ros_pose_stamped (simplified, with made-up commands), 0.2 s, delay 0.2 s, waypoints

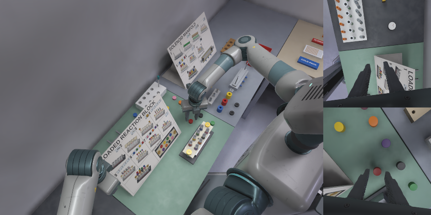R 454 -121 46, 0 0 -100, -59 -81 0, 42. L 406 427 322, 0 -1 -100, 98 19 0, 36. Base. Camera 153 405 1095, 38 -37 -85, -71 -70 -1
right_pose: {position: {x: 0.4544, y: -0.1209, z: 0.0457}, orientation: {x: 0.951, y: -0.311, z: 0.002, w: 0.000}}
right_gripper: {position: 0.0419}
left_pose: {position: {x: 0.4057, y: 0.4273, z: 0.3221}, orientation: {x: 0.635, y: 0.773, z: -0.003, w: 0.003}}
left_gripper: {position: 0.0356}
base: {forward: 0.0000, left: 0.0000, turn_left: 0.000}

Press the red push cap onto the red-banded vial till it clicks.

right_pose: {position: {x: 0.4573, y: -0.1225, z: 0.0183}, orientation: {x: 0.951, y: -0.310, z: 0.001, w: 0.000}}
left_pose: {position: {x: 0.4057, y: 0.4278, z: 0.3224}, orientation: {x: 0.637, y: 0.771, z: -0.002, w: 0.002}}
base: {forward: 0.0005, left: 0.0004, turn_left: 0.000}
